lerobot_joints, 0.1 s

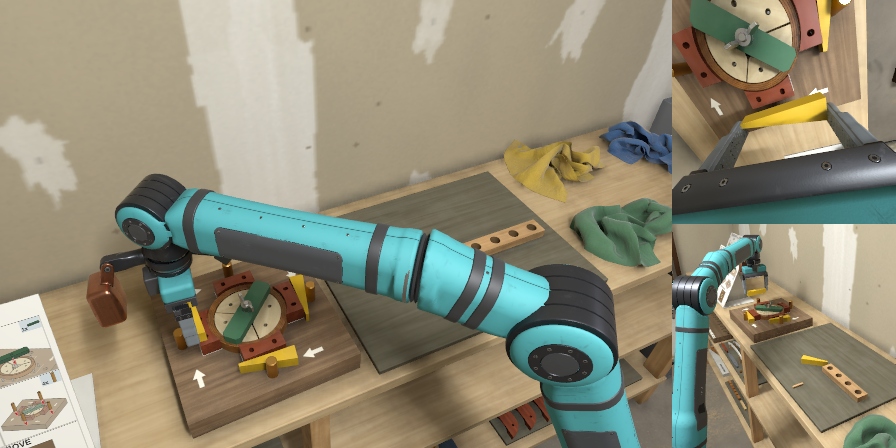R joints -66 19 70 0 90 -37, 384 725 1004, 1 0 -100, -97 -23 0, 99. Camera -212 538 1710, 74 -8 -67, -11 -99 -1
{"j1.pos": -66.1, "j2.pos": 19.5, "j3.pos": 70.4, "j4.pos": -0.3, "j5.pos": 89.9, "j6.pos": -37.2, "grip.pos": 90}

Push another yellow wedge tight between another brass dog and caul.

{"j1.pos": -66.6, "j2.pos": 20.7, "j3.pos": 70.9, "j4.pos": -0.3, "j5.pos": 88.2, "j6.pos": -36.1, "grip.pos": 81}
